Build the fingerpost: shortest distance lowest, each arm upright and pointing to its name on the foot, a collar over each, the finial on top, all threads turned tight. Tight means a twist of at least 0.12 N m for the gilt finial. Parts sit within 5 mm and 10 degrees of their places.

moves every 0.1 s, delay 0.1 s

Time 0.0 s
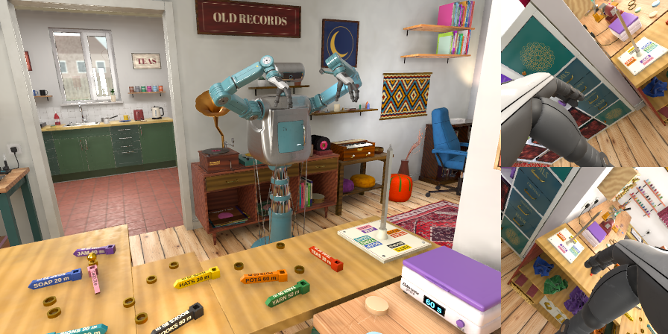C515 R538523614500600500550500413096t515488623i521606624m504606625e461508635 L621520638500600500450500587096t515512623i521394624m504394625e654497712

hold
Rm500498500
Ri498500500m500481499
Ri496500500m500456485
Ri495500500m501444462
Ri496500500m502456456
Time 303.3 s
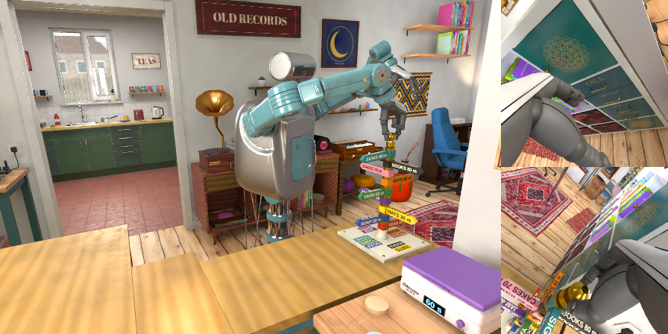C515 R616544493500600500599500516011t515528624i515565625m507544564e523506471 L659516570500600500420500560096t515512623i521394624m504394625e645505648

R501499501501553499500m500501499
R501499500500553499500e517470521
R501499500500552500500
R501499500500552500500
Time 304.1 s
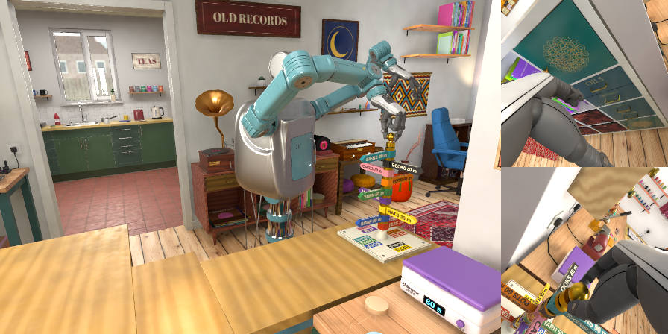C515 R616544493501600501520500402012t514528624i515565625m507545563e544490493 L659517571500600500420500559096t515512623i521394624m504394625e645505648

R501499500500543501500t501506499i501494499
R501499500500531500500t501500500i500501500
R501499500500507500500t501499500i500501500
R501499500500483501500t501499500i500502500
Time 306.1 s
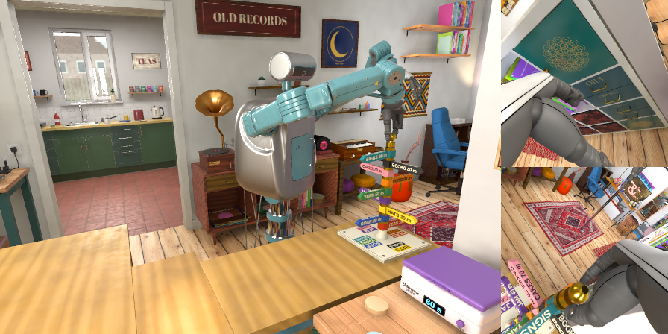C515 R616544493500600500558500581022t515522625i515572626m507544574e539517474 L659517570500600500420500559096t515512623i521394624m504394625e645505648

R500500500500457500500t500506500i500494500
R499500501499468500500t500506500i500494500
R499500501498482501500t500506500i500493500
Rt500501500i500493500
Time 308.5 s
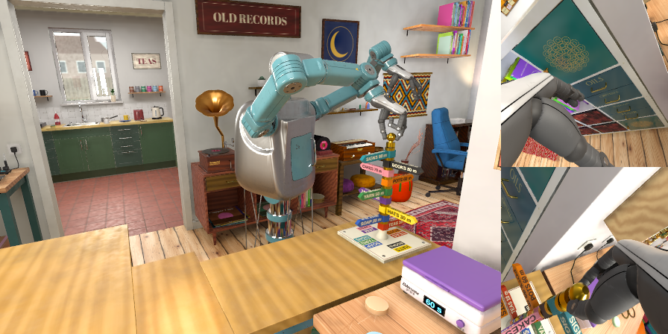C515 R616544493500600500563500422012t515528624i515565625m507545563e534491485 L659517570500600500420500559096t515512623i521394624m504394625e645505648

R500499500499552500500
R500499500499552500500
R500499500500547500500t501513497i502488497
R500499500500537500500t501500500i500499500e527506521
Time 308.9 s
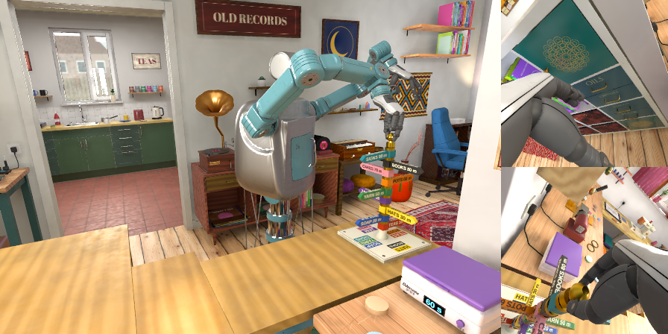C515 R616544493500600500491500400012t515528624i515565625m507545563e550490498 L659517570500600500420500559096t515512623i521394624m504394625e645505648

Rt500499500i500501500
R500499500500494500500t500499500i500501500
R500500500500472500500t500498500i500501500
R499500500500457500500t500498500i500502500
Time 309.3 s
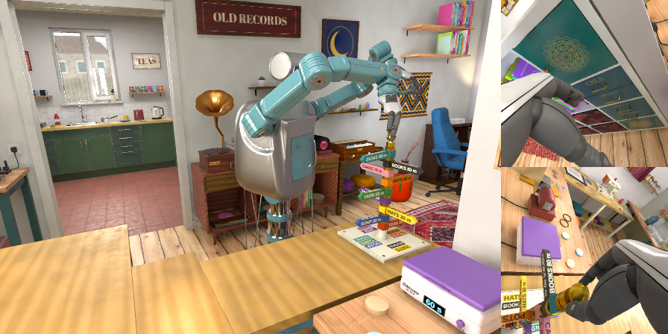C515 R616544493500600500478500402016t515526625i515568626m507545563e550489498 L659517570500600500420500559096t515512623i521394624m504394625e645505648

R499500500500450500500t500495499i500505499m500499504e461496472
R500500500500448499500t500496499m500498507
R500500500500448499500t500498500m500498508
R500500500500448500500i500501500m499499507e463517470
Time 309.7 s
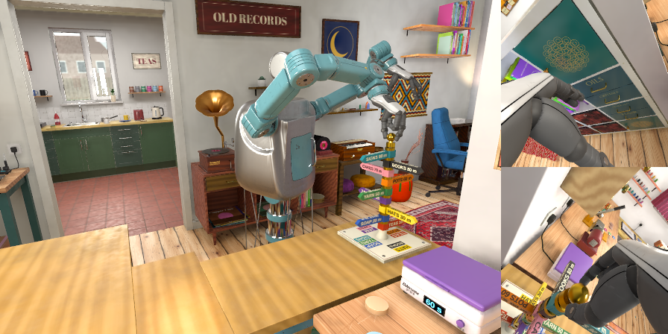C515 R616544493500600500549500413021t515521624i515572625m507543567e534491484 L659517570500600500420500560096t515512623i521394624m504394625e645505648

R500500500500448501500m499500505
R500500500501448500500
R500501499501449500500e481528479
R500500499500449500500m500501501
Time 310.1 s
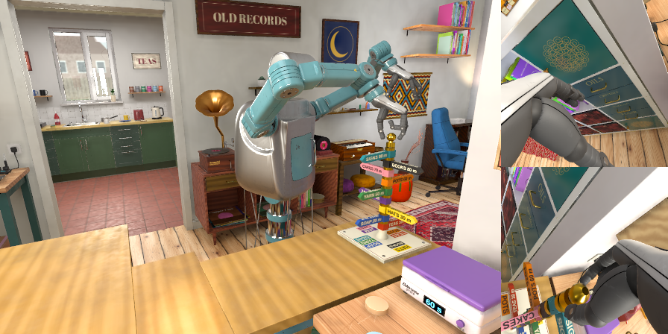C515 R616544493500600500596500471021t515522625i515573625m506543573e523501474 L659517570500600500420500559096t515512623i521394624m504394625e645505648

R500500499500448500500
R500501499500447500500
R501501499500448500500
R501500500500448500500e534515506
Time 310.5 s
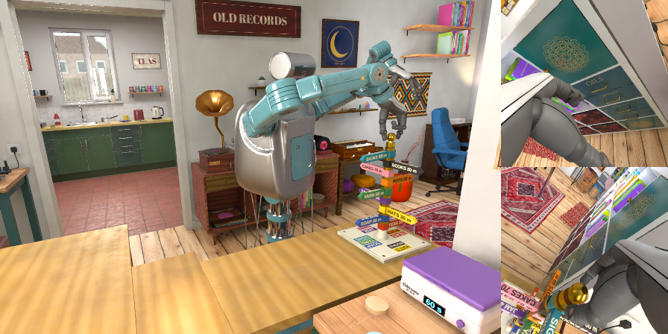C515 R616544493500600500589500545022t515522625i515573625m506543574e528513470 L659517570500600500420500559096t515512623i521394624m504394625e645505648

R500500501499447500500
R500500501499447499500
R500501500500453500500t500506500i500495500
R500501500500462500500
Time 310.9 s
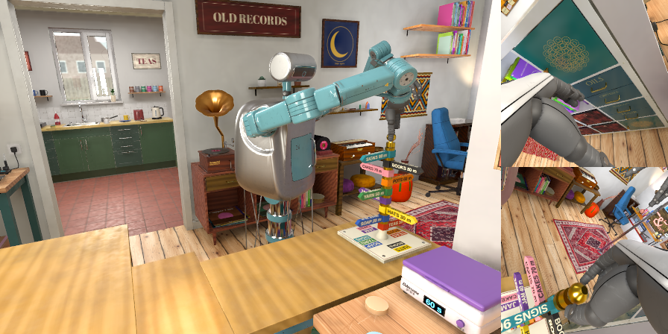C515 R616544493501600501533499594022t515522625i515573625m506543574e547517479 L659517570500600500420500559096t515512623i521394624m504394625e645505648

R500500500499475500500t500506500
R500500500498489501500t500505500i500495500
Rt500500499i500495500
R500500500499500500500t500502499i500499500
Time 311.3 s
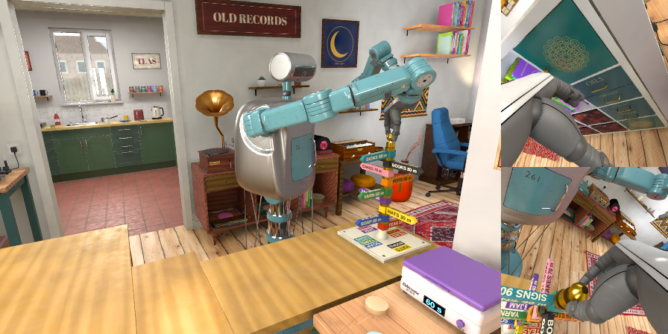C515 R616544493500600500504500600014t515527625i515568626m506543574e554516485 L659517570500600500420500559096t515512623i521394624m504394625e645505648

Rt501510497i502491498m500500499
R500500500500500500500t502520495i503484495m500500497
R500500500500506500500t502525492i503477492e492498494
R500499500500517500500i503478492m500500497
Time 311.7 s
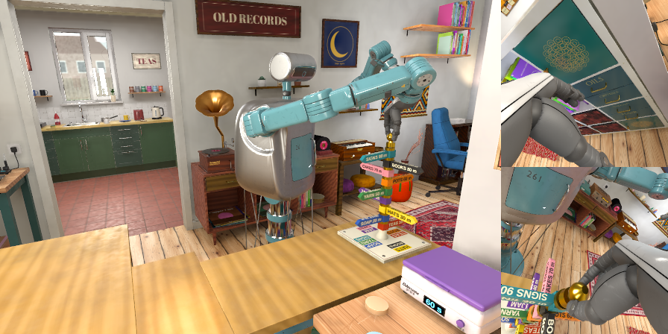C515 R616544493500600500504500600012t515528624i516567625m506544572e553516484 L659517570500600500420500559096t515512623i521394624m504394625e645505648

R500499500500531500500m500500497
R500499500500543500500m500500497e455497474
R500499500500550500500m500500497
R500499500500552499500m500500497
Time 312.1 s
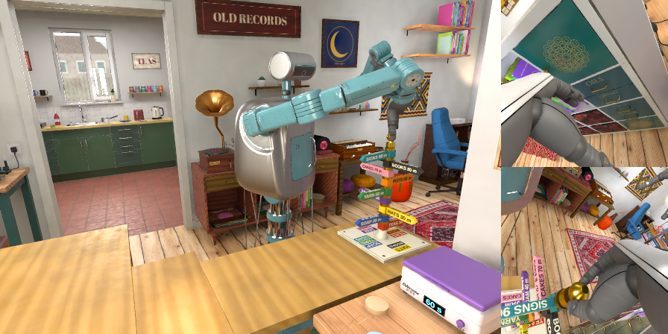C515 R616544493500600499552501585011t515529624i516566625m506544568e536515473 L659517570500600500420500559096t515512623i521394624m504394625e645505648

R500499500501552499500e461482492
R500499500501552499500m500500497
R501499500501552500500
R501499500501552500500
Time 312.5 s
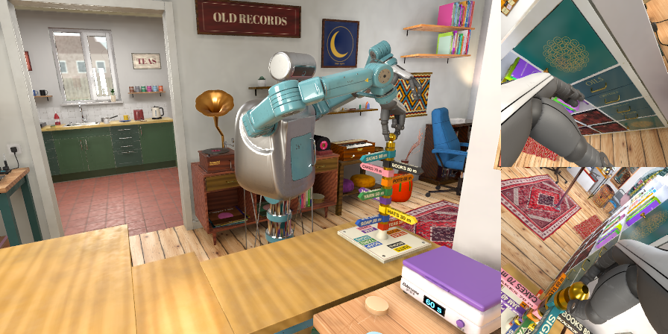C515 R616544493500600499597500525011t515529624i516566625m506544565e523506471 L659517570500600500420500559096t515512623i521394624m504394625e645505648

R501499500501552499500t503524492m500501498
R501499500500552499500e512468521
R501499500500553500500
R501499500500553500500
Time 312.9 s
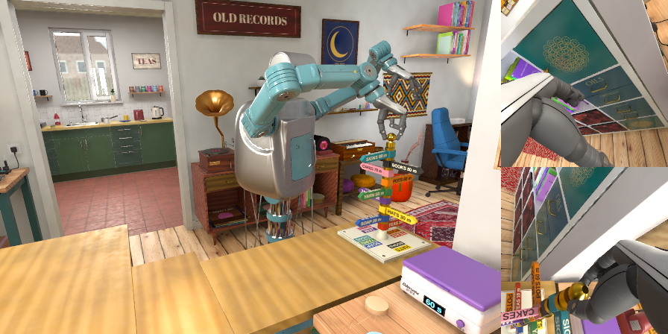C515 R615544493500600500588500452012t515529624i516566625m506545563e527494479 L659517570500600500420500559096t515512623i521394624m504394625e645505648

R502499500500553500500e535479530
R501499499500553500500
R501499499500552500500
R501499499500552500500e540499532
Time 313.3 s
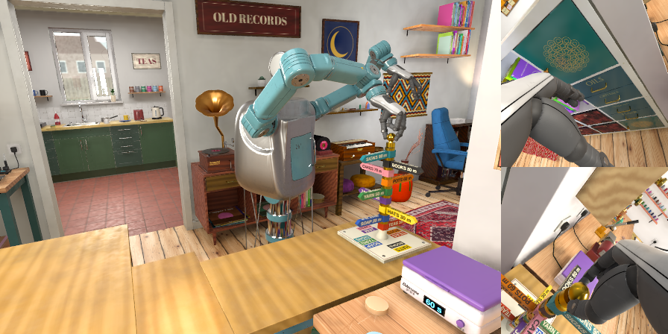C515 R616544493500600500529500404012t515528624i516566625m506545563e542488492 L659516571500600500420500559096t515512623i521394624m504394625e645505648

R501499499500548500500t502512497i501489497
R501499499500539500500t501500500i500501500
R501499499500519500500t501499500
R500499500500494500500t501499500i500502500
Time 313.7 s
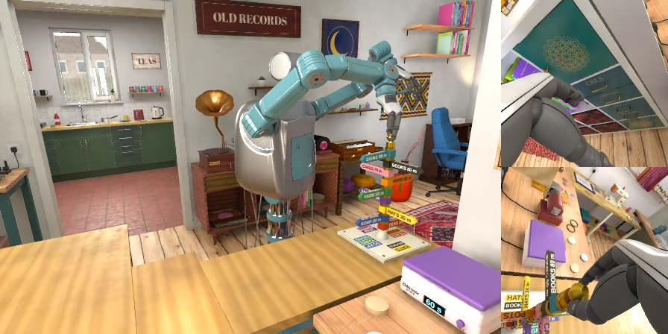C515 R616544493501600500469500405015t514526625i515567625m506545563e553490502 L659517571500600500420500559096t515512623i521394624m504394625e645505648

R500500500500472501500t501499500i500502500e480492487
R500500500501457501500t501499500i501503500
R499500500501450500500t500498499i500502500
R499501500501448500500t500498499e459504469
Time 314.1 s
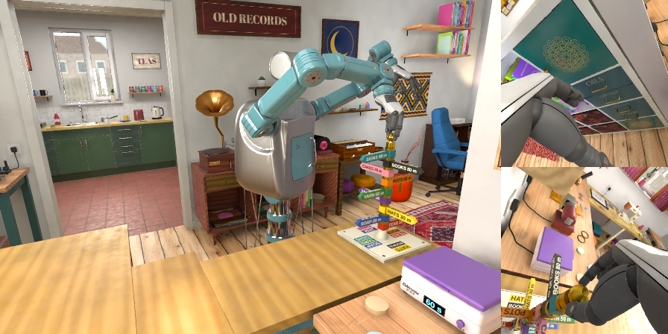C515 R616543493500600500513500401018t515524625i516570625m506545563e542488492 L659517571500600500420500559096t515512623i521394624m504394625e645505648

R500501500500448500500
R500500501500448500500
R500500500501448500500t500499500m500499505e467522471
R500501500501448500500i500501500m500498507
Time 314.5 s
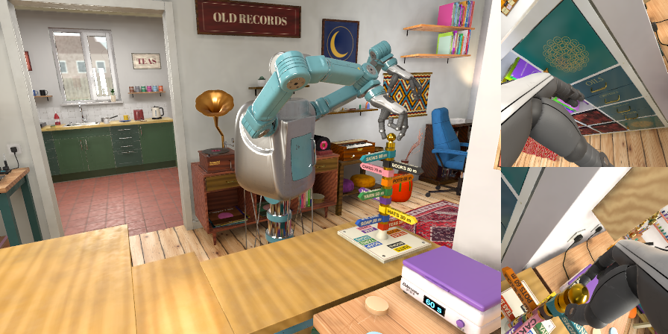C515 R616544493500600499578500438020t515522624i515570625m506545563e527494479 L659517570500600500420500559096t515512623i521394624m504394625e645505648

R500500500501449500500m500499509
R500500499500449500500
R500501499500448500500i500501500m500501504
R500501499500448500500m500500502e515525493
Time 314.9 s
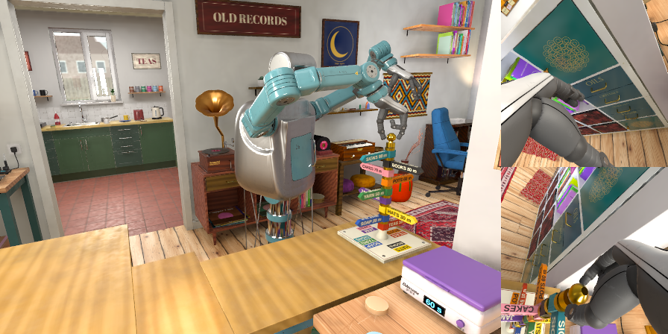C515 R616544493500600500600500509020t515522624i515571625m506543572e523507471 L659517570500600500420500559096t515512623i521394624m504394625e645505648

R500501499500448500500m500500502
R501500500500447500500
R500501501500447500500
R500501501499447500500e549507520
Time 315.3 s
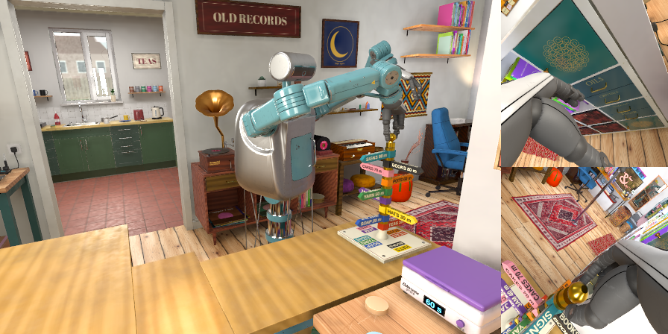C515 R616544493500600500566500575021t515522624i515572625m506543574e537516473 L659517570500600500420500559096t515512623i521394624m504394625e645505648

R500500501499453500500t501504500i500496500
R500500501499462500500
R500501500499475500500
R500500500499489500500t500503500i500496500
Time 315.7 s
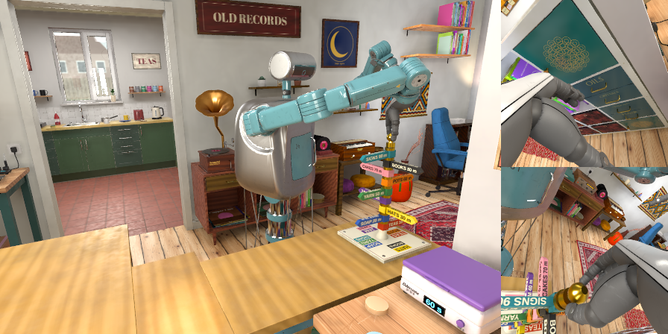C515 R616544493501600501509499600016t515525624i515569625m506543574e553516484 L659517571500600500420500559096t515512623i521394624m504394625e645505648

R500500500499497501500
Rt500498500i500496500
R500500500t500506499i501493498m500500499
Rt501515496i502485495m500500497
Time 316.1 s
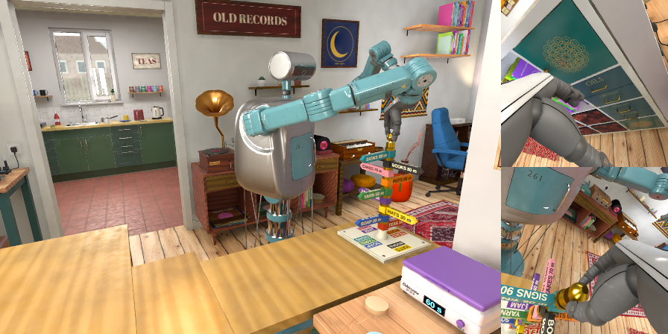C515 R616544493500600500503500600015t515525624i515567625m506543574e554516485 L659517570500600500420500559096t515512623i521394624m504394625e645505648

R500500499500507500500t502523493i503479492
R500500499500518500500i503480493m500500497e478498485
R499499499500531500500i503479493m500500497
R499499499500543500500m500500497
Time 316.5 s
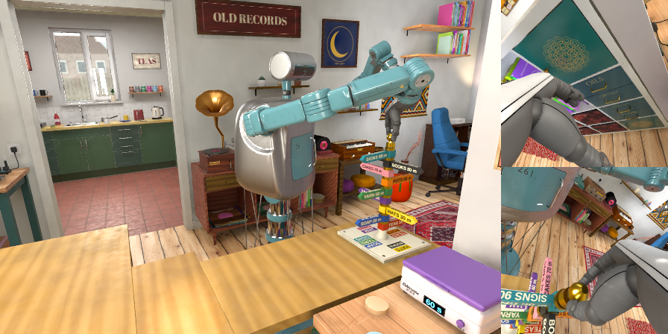C515 R616544493500600500521500598012t516528623i516565625m506543571e547515479 L659517571500600500420500559096t515512623i521394624m504394625e645505648

R500499499500550499500m500500497
R499499500500552499500m500500497e453487484
R500499500500552499500
R500499500501553499500m500500497
